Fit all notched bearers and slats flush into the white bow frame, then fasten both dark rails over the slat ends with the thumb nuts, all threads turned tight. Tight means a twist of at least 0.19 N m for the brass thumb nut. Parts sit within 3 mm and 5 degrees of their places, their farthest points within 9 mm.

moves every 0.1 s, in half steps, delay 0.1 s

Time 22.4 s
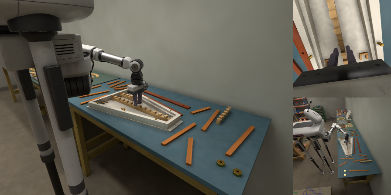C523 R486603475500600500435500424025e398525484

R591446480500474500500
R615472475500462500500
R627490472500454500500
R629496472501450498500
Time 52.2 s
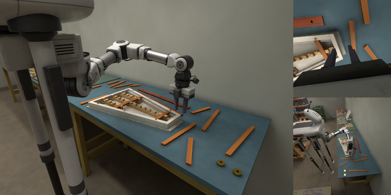C523 R542596429499600499568500427037e470528482

R534542462
R517546481
R505538493
R500522500
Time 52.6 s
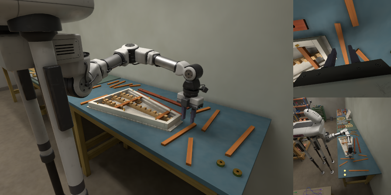C523 R546605424499600500567501426037e477532479

R499508502
hold
hold
R500514500499502497500
R500528500
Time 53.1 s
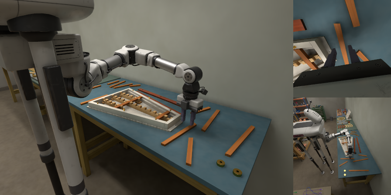C523 R546606424499600500567500426037e477533479

R500540500
R500540500
R500534500
R500524500
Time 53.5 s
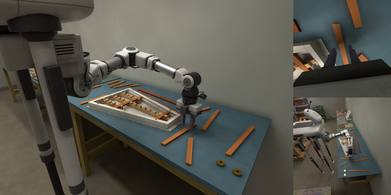C523 R546614424500600499566500425037e477537480

R500514500
hold
hold
R500500500500500500463
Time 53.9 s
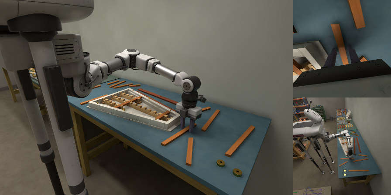C523 R546616424500600499566499425037e478538480

hold
hold
hold
hold
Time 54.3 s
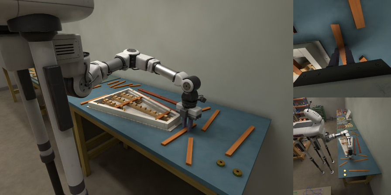C523 R546616424500600499566499425018e478538480

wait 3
R500480500
R500456500
R497428501e491470501
R491414507
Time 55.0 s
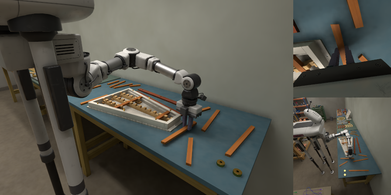C523 R546611424500600499566499425018e477534480

R467416536500498500500
R439434565
R419462587500498500500
R410486594499496502500
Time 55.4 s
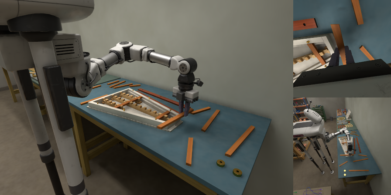C523 R538595433501600499567499426018e461527486

R408498598
R408500598501496503500e372504524
R408500598502496501500e372510515
R408502598502494501500
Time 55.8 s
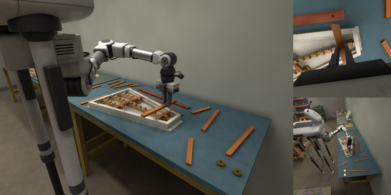C523 R519594453500600499569499428018e434528491

R407500600
R407500600499496502500
R408500598499496502500
R410500599500494500500
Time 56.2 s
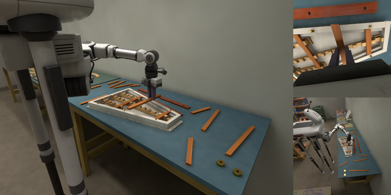C523 R500594473500600499571499430018e408529489

R410500599
R411500597502496501500
R417508588501496503500
R426516577
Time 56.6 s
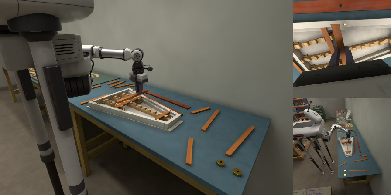C523 R482594493501600500574499432018e390531482

R445530557500498500500
R465538537
R484538517
R496528505e499520502
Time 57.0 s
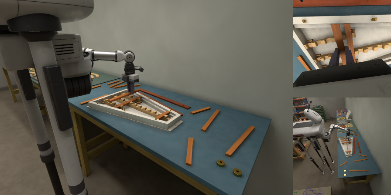C523 R471601503501600499574499433018e384535479

R500514500
hold
hold
hold
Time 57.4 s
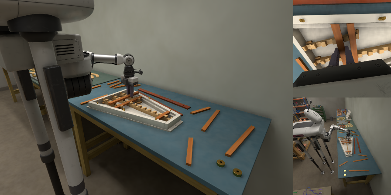C523 R471603503501600500574499433018e384537480

R502504501499500502500
R502506501
R502510501
R500514500
R500516500
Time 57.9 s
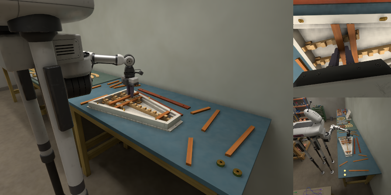C523 R472605503500600499574500433018e385537480

R500516500
R500514500
R500512500
hold
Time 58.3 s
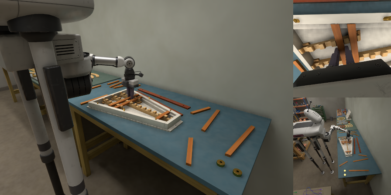C523 R471608503500600499574500433018e385539480

hold
hold
R500500500500500500510
R500500500500500500506
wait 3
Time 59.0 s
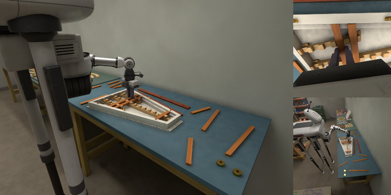C523 R472609503500600500574500433028e385539480

hold
hold
hold
R498474499
R493448506500500500513
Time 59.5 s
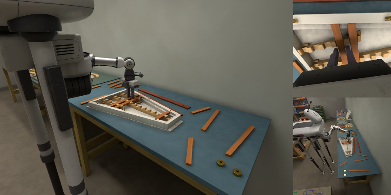C523 R471607503500600499574500433024e385538480

R469434526
R440440548
R414460570
R401482579
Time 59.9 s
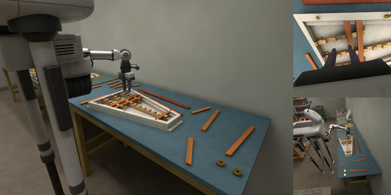C523 R461595512500600500574500433037e379533475

R396496586500498500500
R395500588
R393500587
R393500587499498502500
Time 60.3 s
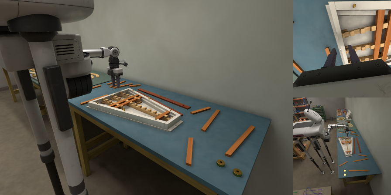C523 R439595530501600499575499434037e372534470

R395500588
R395500588502498501500
R395500588
R395500588
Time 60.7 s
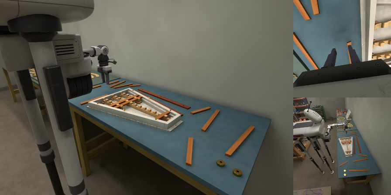C523 R417595548500600499576499435037e372536470

R398500587
R398500587502498501500
R404504583
R411510577
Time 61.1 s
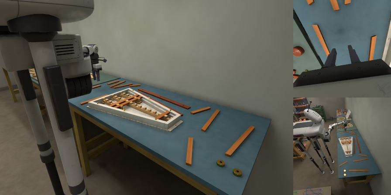C523 R396595565501600499576499435037e379538477

R430526562
R450542546
R471550527
R490544513
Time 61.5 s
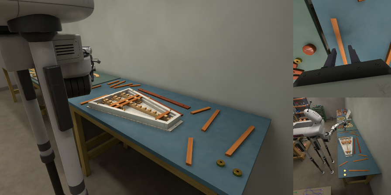C523 R384602574501600499576499435037e393544485

R500528504
R501512503
hold
R502500501
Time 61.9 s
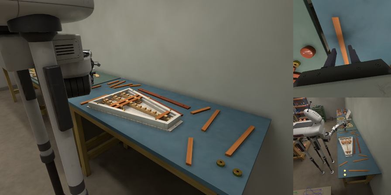C523 R384606575500600500576500435037e394546485

hold
hold
R500514500
R500530500498498499500
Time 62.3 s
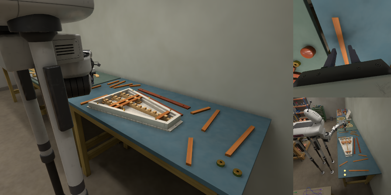C523 R384607575500600500576500435037e393546485

R500542500
R502540501
R500534500
R500526500
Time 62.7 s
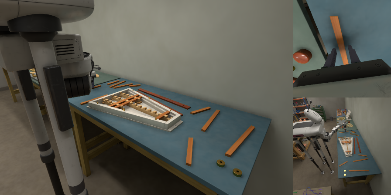C523 R384615575500600499577499436037e395550486

hold
R500504500
R500500500
R500500500500500500463
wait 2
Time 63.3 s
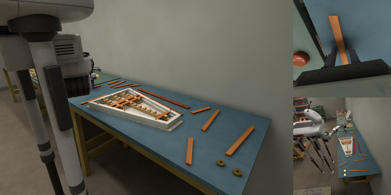C523 R384616575500600499577499436037e396551486

hold
hold
hold
hold
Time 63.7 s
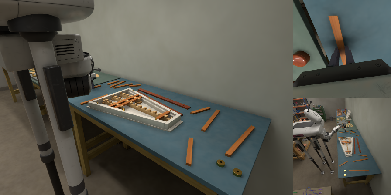C523 R384616575500600499577499436018e396551486

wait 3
R500482500
R500458500
R501428498
R507412494
R526422481
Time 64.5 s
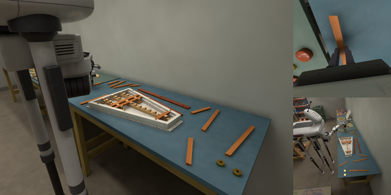C523 R384606575500600499577499436018e393544485

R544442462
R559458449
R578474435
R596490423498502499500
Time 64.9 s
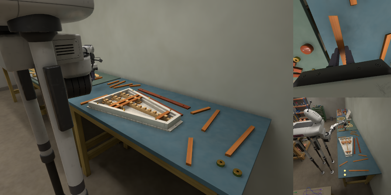C523 R394595567500600500577500436018e380538477

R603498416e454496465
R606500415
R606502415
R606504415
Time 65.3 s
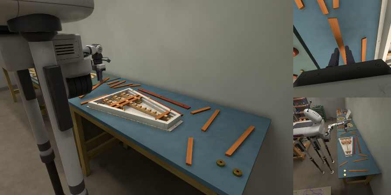C523 R415594550500600499576500435014e372536471

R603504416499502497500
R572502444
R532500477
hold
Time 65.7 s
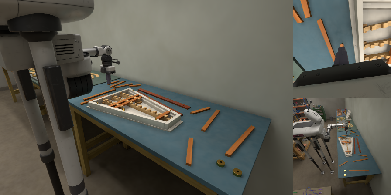C523 R432594536500600499576500435000e371535470

hold
R484500517500500500537
R467502536
R452508556
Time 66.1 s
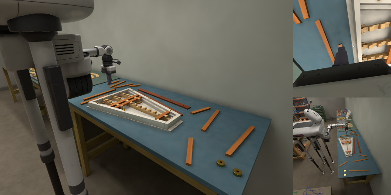C523 R430594538500600499576499435000e372535470

R447518562
R456536553
R471550533
R487550516
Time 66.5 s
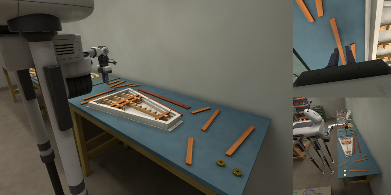C523 R420599549500600499576499435036e374539473

R496540505
R497522501
hold
R500500500
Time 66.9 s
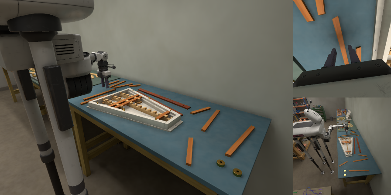C523 R419606551500600499576499435037e374542473

hold
R502502501
R500514500500502500500
R500528500
R500538500
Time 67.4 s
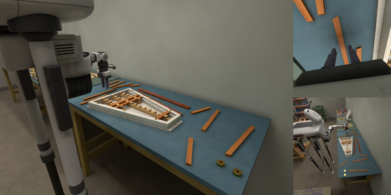C523 R419608551500600499575499434037e374543473

R500540500
R500534500
R500526500
R500514500
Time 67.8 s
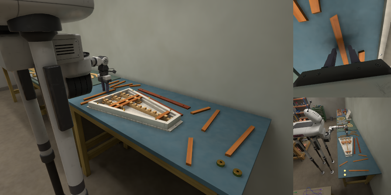C523 R420615551500600499575499434037e374547473

hold
hold
R500500500502500501463
hold
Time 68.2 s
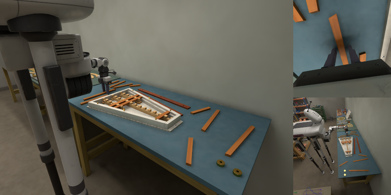C523 R420616551500600499575500434037e374547473

hold
hold
hold
hold
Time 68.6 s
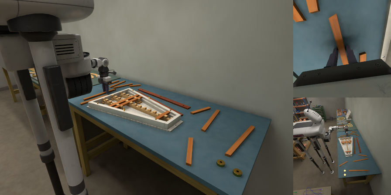C523 R419616551500600500575500434019e374547473

hold
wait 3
R500480500
R501456498
R501428498
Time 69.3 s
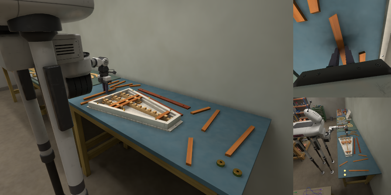C523 R419612551500600500575500434018e374545473

R504414491498504499500
R511418474498526499500
R519438456500550500500
R520464448499568502500
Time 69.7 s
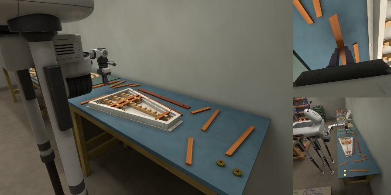C523 R421597546500600500563500422018e372537470

R521482450499578502500
R520494452500582500500
R519496456500582500500
R516498457500582500500
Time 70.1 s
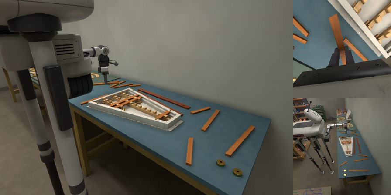C523 R426594536500600501511501401018e368536466

R516500457497582501500e486512487
R517502460497582501500
R517500460500582500500
R517500460500582500500
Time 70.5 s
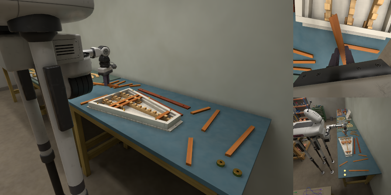C523 R429594527500600500454501411018e365538464

R517500460500582500500
R516502461500582500500
R515500461500582500500
R515500459499582502500
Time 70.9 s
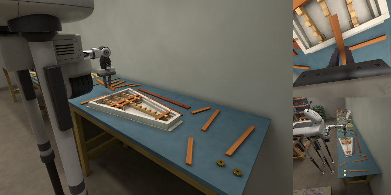C523 R433594519501600501413501452018e363539462

R517500460499582502500
R518502458498582499500
R518502458498582499500
R517502455500582500500
